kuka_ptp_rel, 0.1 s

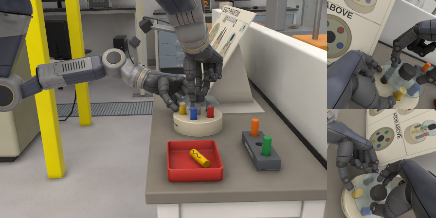R joints 22 94 -109 90 82 -35 18, 493 32 89, 0 0 -100, 55 83 0, 44, tips 15 17 124, 24 76 125, 6 76 125, -10 40 66, -21 39 59. L joints 13 -10 -11 107 42 -41 21, 476 74 46, 32 -80 -51, -94 -35 -3, 38, tips 18 -11 125, 15 -83 126, 6 -44 74, -10 -40 66, -21 -39 59. Torso joints 651. Base. Camera 301 -734 332, 13 93 -34, 99 -15 -3

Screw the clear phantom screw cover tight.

R: PTP_REL {A1 -0.20, A2 -2.67, A3 3.14, A4 -3.46, A5 6.49, A6 -4.19, A7 -14.08}
R: GRIP(43.5)
L: PTP_REL {A1 0.01, A2 0.00, A3 0.03, A4 -0.01, A5 0.05, A6 -0.02, A7 -0.05}
L: GRIP(35.9)
